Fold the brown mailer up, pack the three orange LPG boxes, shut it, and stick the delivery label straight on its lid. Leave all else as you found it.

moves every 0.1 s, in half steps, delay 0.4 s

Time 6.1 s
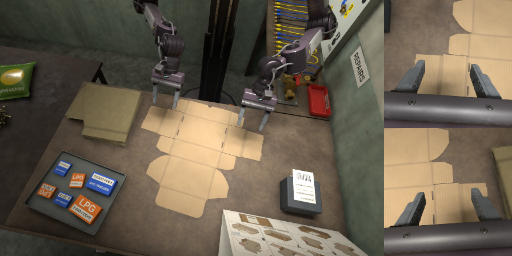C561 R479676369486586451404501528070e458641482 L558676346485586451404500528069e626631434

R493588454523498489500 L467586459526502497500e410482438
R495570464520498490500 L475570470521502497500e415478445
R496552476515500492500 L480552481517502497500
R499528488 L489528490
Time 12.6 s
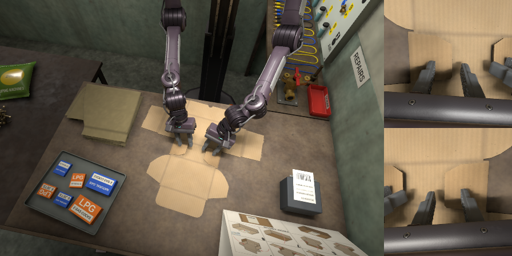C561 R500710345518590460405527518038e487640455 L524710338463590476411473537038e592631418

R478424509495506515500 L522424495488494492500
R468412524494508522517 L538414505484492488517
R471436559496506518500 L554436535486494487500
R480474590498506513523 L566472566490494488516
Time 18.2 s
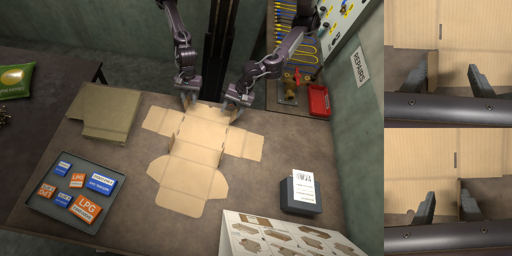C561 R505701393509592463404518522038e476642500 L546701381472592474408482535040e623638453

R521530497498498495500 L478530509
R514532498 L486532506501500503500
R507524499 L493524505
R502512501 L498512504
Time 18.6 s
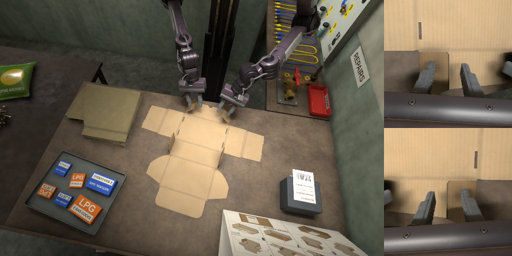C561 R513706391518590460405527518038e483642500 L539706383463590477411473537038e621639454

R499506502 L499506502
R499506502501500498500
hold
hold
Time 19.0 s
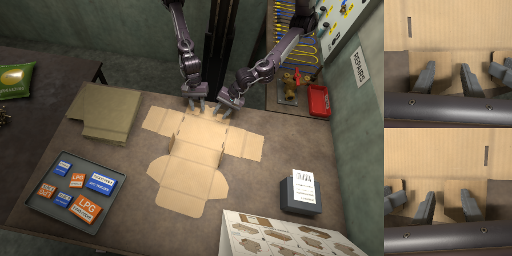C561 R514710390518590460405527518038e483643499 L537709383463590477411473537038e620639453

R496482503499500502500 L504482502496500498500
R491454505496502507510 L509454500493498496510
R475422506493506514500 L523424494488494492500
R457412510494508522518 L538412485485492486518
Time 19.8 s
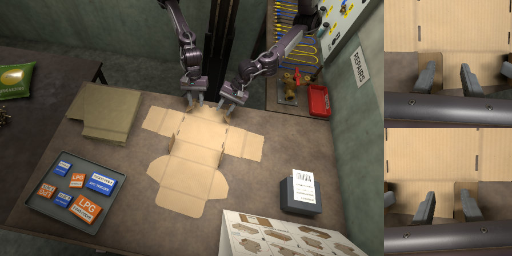C561 R507693391505590456404516522056e472642499 L544693380471590466408484535045e625638455

R390510475505504507500 L578508418502498492500
R391516478509502504500 L574516422504498491500
R404536482515502501500 L567536432513498491500
R422552486521502497500 L553552446520498490500
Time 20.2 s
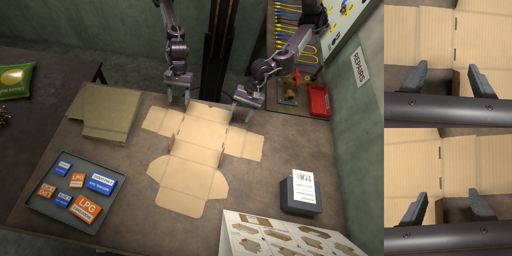C561 R482692386497590457404509525068e474642500 L561692362478590463406491533068e627636449

R444552491523502494500 L536552462522498491500
R467542495521500494500 L521542479519500494500
R484522501 L512522495511500496500
R496504505
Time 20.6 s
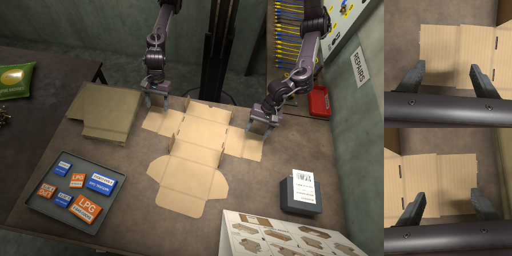C561 R464700382497595468404506527068e482644489 L574700349484595472405494531068e623634436

R501498507500500500500
hold
R500502500 L498502499
R502520496508502497500 L497520496507500499500
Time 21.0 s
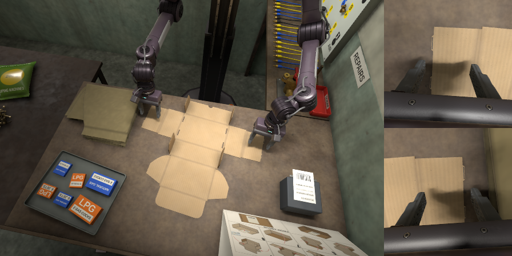C561 R460706381500597476404506527068e482645482 L577706345487597481405493530068e619633430

R502536496513502495500 L495536496513502495500
R504534497 L495534497
R504522500503500499500 L494522504503500499500
R510510503 L491508509
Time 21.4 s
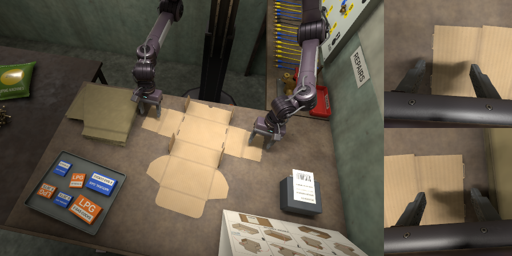C561 R460709381501598480404506528068e482645480 L577709345488598484405493530068e617632428

R515502501 L486502511
R516502499 L484502510
R513500497500500500500 L488502507500500500500
R510498498501500503500 L488500505499500497500
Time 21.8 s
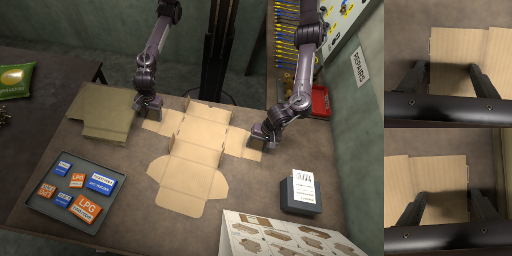C561 R462713380501599483404506529069e481645477 L575713345489599487405494530069e614632425

R510496498501500507500 L488496505498500495500
R510494498504500511500 L488494505498498490500
R510490498504502511500 L488490505496498489500
R512482499501502507500 L486482506496500494500
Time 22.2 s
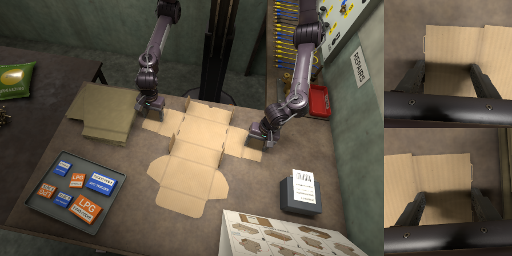C561 R463713380498599484404503529070e479645477 L574713345493599486405498530070e614632425

R515472496500500504500 L483472507499500497500
R521466494501500507500 L479466507496498494500
R527464491505500513500 L473466509494498486500
R532466489506502521500 L466470510494498479500
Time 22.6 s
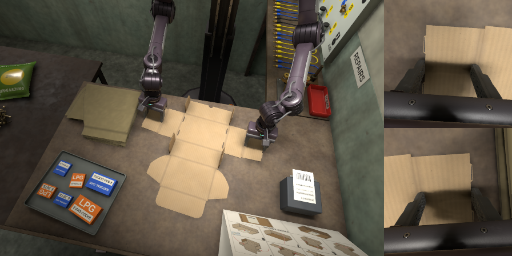C561 R463710380489599487405493531070e473644477 L574710345502599483404506528070e613632426

R527476491506504521500 L467478508494496479500
R490502502500500500500 L505502498499500502500
R453528515493496479500 L545528486506504523500
R463548515488496470500 L542546492509504531500
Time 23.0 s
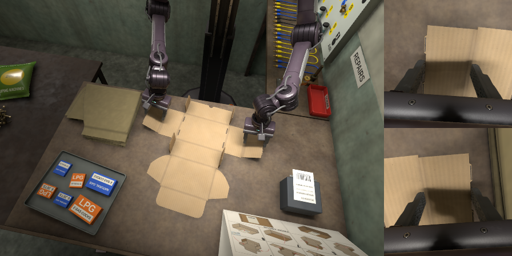C561 R466703379477597491407481532070e466642473 L571703346515597480405520526070e611633425

R491552509488496470500 L512550503508504533500
R517534502491496473500 L486534511506504528500
R527508495493496479500 L473506509506504521500
R520484496 L478482509504502511503
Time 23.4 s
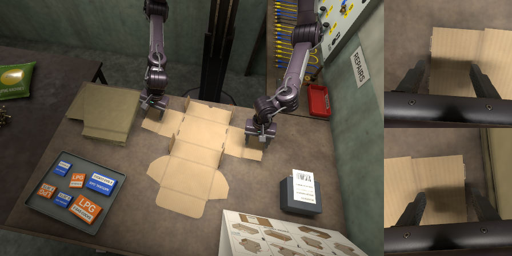C561 R461710380489599487405493531068e471644477 L576710345502599484404507528068e614632425

R518466495498498495500 L479466507
R523458494 L473460509500502504500
R528460494497498496492 L468462511499502506491e494500495
R529464492490496493500 L468464511496504513500
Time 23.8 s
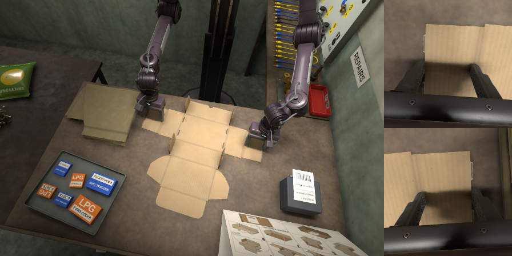C561 R463712380500599484405505529070e481645477 L575711345491599487405495529070e614632426

R528468494480496486470 L470468512493504523467
R525482494475494483500 L472484511490506529500
R508496497478494485500e545494504 L489498504489506526500
R502498501487496491500e509498500 L499498502492502516500
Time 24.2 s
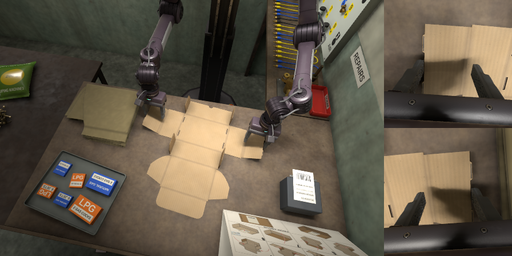C561 R465703379501598481404507529064e484645478 L572703346489598485405494530068e615632426

R499498502e482502500 L498496504
Re470502498 L499496502499500502500
R497498501498500499478e468502498 L499498502499500502478
R499500502492498494500e480502499 L499500502498502508500
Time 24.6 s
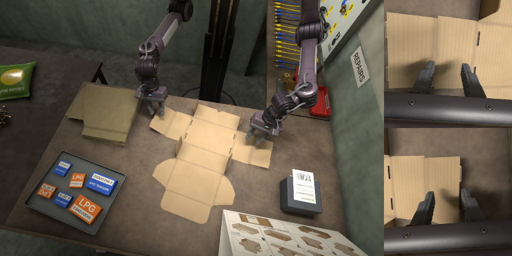C561 R469701378512593467405520523040e492644480 L569701347471593479408480535040e619634432

R504504502486496487460 L498502504496504518460
R501502503486506482500 L499502502498494521500
R500500500489518481500 L500502500503482521500
R500500500495516487500 L499500502503484513500
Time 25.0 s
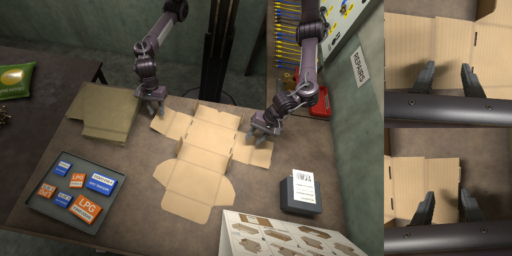C561 R468701378514592464405523522040e487645481 L568701347468592479409477535040e619634433

hold
hold
L499498502500500500500
L499498502
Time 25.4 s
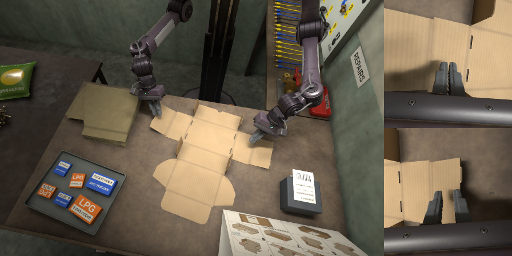C561 R469701378521587456411536527002e493644480 L569702347458587476411464528000e620635437

hold
hold
R494482504500500504540 L504482502499500497540
R488464505504500511540 L509464500498502490540
R488454505509498522540 L512452499494502477540
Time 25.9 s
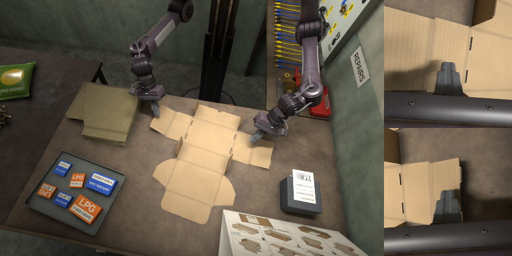C561 R469701378522587456411536527000e493644480 L568701347458587476411464527000e620636437

R491448505513496533540 L509448500490502466540
R493454505511498532540 L504454502490504466540
R495464506507498526539 L502462501494502472540
R496480505505498513500 L502478501496500485531
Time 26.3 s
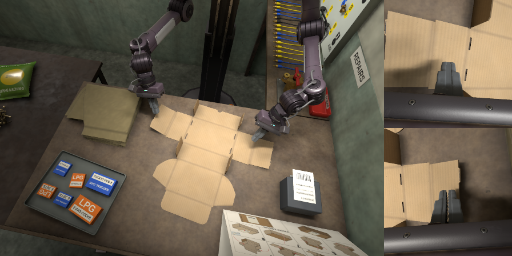C561 R467695378513590459408526528016e491644482 L570695347465590474408473529010e621635436

hold
R502500501500500500500
hold
hold
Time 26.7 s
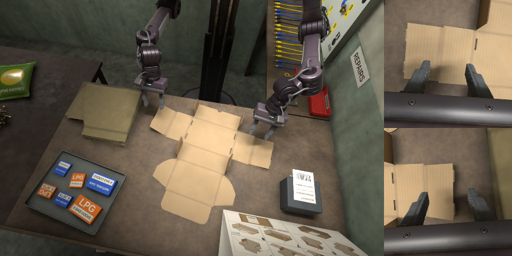C561 R466687379496594465404506527069e478645486 L571687347483594469405493531068e621634434

R499498502
L499498502
R499490502 L503490499501500498500
R502474501502500501500 L509472495503502499500
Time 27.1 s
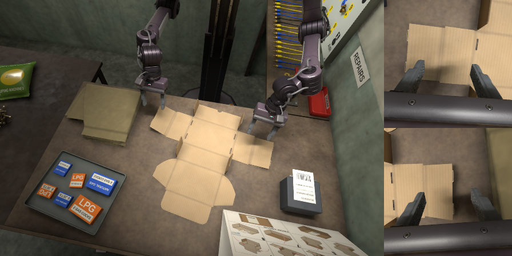C561 R466687379496594465404506527069e478645486 L571687346483594469405493531070e621634434

R510476498508504497500 L527470482508504497500
R521498494519508494500 L552484463513506495500
R523530494521508494500 L559512458513506495500
R513558495 L549548464511504496500
